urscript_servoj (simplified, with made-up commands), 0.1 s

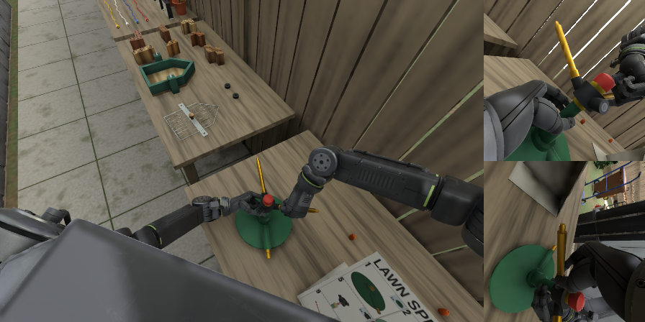R joints 67 25 -101 90 103 -69 -147, 391 -17 164, 13 49 -86, -94 -22 -26, 1, tips 14 30 104, 13 50 105, 6 37 54, -8 33 49, -18 33 44. L joints 4 20 -33 62 143 -52 -46, 390 39 99, -19 -98 -4, -98 19 -1, 16, tips 13 -25 104, 20 -53 105, 5 -54 105, -9 -36 47, -18 -35 43. Torso joints 912. Base. Camera 121 22 770, 52 19 -83, 33 -94 0
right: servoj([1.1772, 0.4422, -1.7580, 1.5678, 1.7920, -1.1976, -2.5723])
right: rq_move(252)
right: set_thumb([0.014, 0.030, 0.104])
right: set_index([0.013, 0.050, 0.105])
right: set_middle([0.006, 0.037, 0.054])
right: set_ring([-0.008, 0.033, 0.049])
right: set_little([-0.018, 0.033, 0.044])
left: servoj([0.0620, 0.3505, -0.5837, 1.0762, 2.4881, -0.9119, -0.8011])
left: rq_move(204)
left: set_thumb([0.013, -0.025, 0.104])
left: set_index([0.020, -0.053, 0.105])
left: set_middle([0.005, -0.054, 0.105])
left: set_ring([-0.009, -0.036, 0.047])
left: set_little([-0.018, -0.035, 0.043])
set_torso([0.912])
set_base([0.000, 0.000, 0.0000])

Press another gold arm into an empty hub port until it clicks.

right: servoj([1.1693, 0.4064, -1.7599, 1.5391, 1.7900, -1.1917, -2.5669])
right: rq_move(255)
right: set_thumb([0.014, 0.045, 0.098])
right: set_index([0.016, 0.035, 0.099])
right: set_middle([0.006, 0.038, 0.052])
right: set_ring([-0.008, 0.034, 0.048])
right: set_little([-0.018, 0.034, 0.043])
left: servoj([0.0621, 0.3523, -0.5817, 1.0726, 2.4903, -0.9179, -0.8018])
left: rq_move(252)
left: set_thumb([0.015, -0.043, 0.098])
left: set_index([0.018, -0.041, 0.101])
left: set_middle([0.004, -0.045, 0.102])
left: set_ring([-0.009, -0.036, 0.046])
set_base([0.000, 0.000, -0.0005])
